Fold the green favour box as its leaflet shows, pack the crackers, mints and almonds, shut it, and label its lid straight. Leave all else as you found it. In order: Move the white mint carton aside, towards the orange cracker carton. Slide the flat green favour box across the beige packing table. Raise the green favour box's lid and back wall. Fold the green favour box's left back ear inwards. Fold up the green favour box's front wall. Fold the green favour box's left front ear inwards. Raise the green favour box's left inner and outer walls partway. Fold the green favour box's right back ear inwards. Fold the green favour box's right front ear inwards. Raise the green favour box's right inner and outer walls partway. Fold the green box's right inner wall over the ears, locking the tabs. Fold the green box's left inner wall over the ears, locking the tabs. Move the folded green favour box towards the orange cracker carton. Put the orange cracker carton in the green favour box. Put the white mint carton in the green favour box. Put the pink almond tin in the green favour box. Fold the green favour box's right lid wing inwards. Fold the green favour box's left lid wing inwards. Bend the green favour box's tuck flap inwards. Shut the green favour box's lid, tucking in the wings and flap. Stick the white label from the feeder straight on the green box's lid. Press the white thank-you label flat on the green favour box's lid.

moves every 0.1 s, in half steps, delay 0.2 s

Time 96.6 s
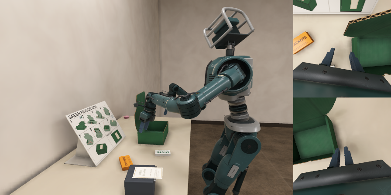C509 R537591591471595507525500597010e608577614 L490594509471594518552500585051e543542435

R556500517e538472555 L461512428500538500500
Re515488521 L462512426500538500509
L461512428500538500500
L459510427500538500509
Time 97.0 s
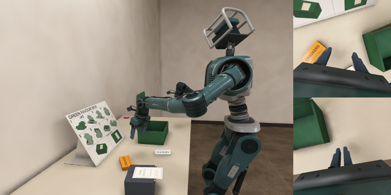C509 R551590596474596507525500597010e620572628 L481597491478594526576499565073e547538425

R500502500 L461510428499538502500
L462512426499536502508
L463514427500536500500
L465512435500534500500
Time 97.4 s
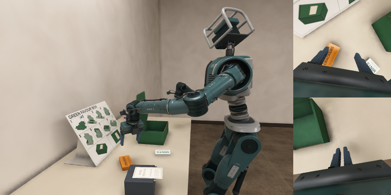C509 R551590596475597506525500597010e620572628 L473599478484594531589500546086e548537425

L479506458499522502500
L492502486
hold
hold
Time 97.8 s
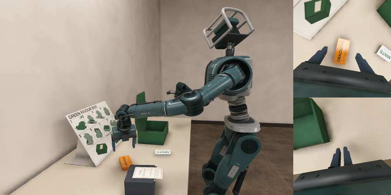C509 R551590596475597507525500597010e620572628 L468601467491594534596500528089e545537429

L500500500
hold
hold
R502498501 L500498500
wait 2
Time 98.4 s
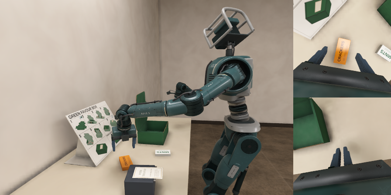C509 R551590596475597507525500597010e620572628 L468601467490594533596500528089e545537429

hold
L506534499500500500496
L511564498
L511576498500502500496
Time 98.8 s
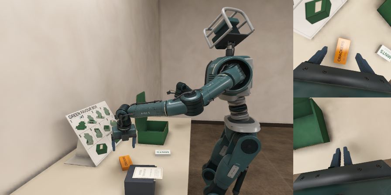C509 R551590596475597506525500597010e620572628 L468601467490594533596500528089e545538429

L506564499500500500496e499520516
L504556500
L503544499500500500496
L501524498
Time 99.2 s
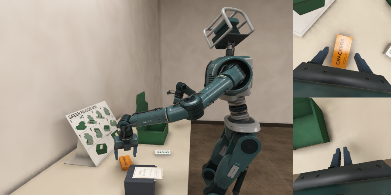C509 R551590596475597507525500597010e620572628 L470616466491594533596500528081e545543432

L500508500
hold
L500500500500500500496
hold
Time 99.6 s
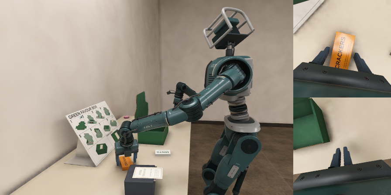C509 R551590596475597507525500597010e620572628 L470620466491594533596500528077e545545434

L500500500500500500496
hold
L500500500500500500496
hold
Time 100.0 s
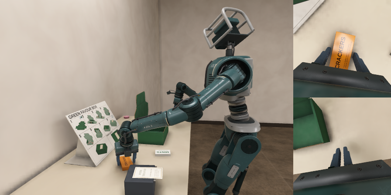C509 R551590596475597507525500597010e620572628 L470620466491594533596500528069e545545434

L500500500500500500496
hold
L500500500500500500496
hold
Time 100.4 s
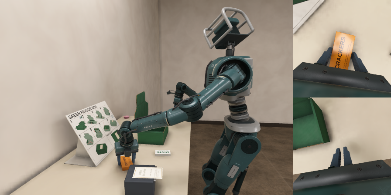C509 R551590596475597507525500597010e620572628 L470620466491594533596500528061e545545434

L500500500500500500496
hold
L498500499500500500496
hold
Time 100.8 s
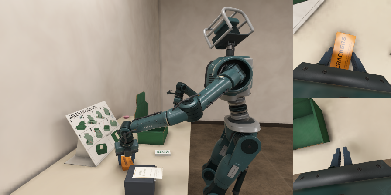C509 R551590596475597507525500597010e620572628 L470620466491594533596500528055e545545434

L500500500500500500496
hold
L500500500500500500506
hold
hold
